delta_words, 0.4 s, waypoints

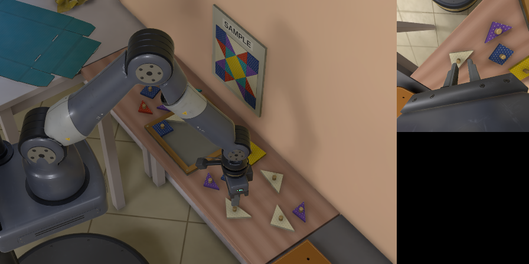R 79 1442 1021, 1 100 0, -20 0 98, 24. Base. Camera 1496, -1 76 65, 100 1 0

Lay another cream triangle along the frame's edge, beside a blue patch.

R right 4 down 4 near 14 tipaway 0 B500500500
